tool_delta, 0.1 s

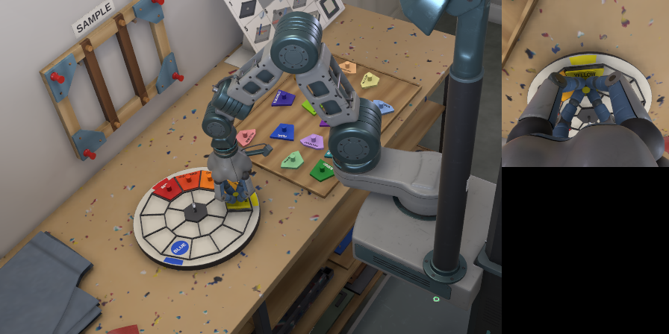R -213 1332 1192, 0 100 0, -62 0 -78, 9, tips 0 -13 157, 14 0 156, 0 15 157, -14 0 156. Base. Camera 1388, -9 72 69, 99 13 0

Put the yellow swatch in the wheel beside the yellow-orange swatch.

R500499505500500500491t500506497i490500495m500490495r509500495 B500500500
